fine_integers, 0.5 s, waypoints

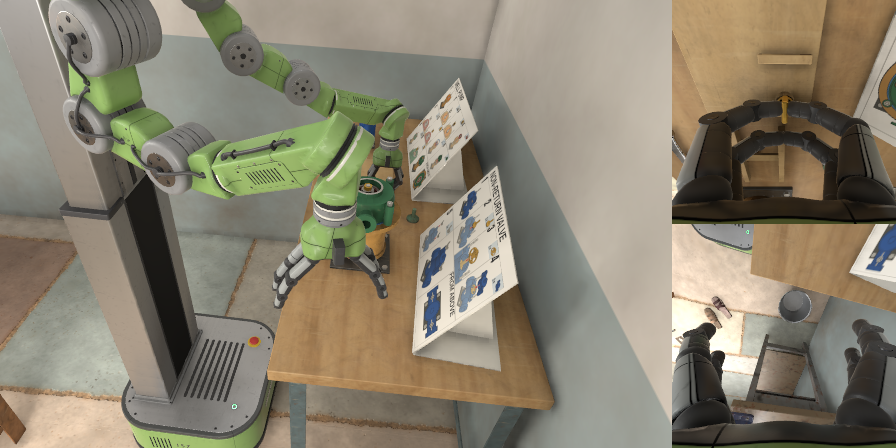R 445 -359 308, 0 -1 -100, 96 28 0, 126, tips 18 -82 142, 18 82 142, -18 82 142, -18 -82 142. L 546 378 23, 0 -7 -100, 100 0 0, 1, tips 19 9 130, 18 -8 130, -18 -6 129, -18 5 129. Base. Camera 483 -854 836, -5 78 -62, 99 11 5
44539,-35943,30751,18869,25049,-148,12610,1846,-8219,14196,1842,8197,14176,-1842,8232,14215,-1842,-8217,14201,54600,37832,2329,21887,21785,-739,102,1862,884,13006,1842,-818,13016,-1842,-584,12895,-1842,527,12941,0,0,0

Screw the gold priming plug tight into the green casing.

44546,-35945,30744,18870,25051,-152,12610,1846,-8274,14148,1842,8175,14185,-1842,8224,14222,-1842,-8215,14216,52658,31733,13060,15494,26636,-581,0,1859,275,12659,1842,170,12486,-1842,211,12474,-1842,-364,12426,2,-2,2
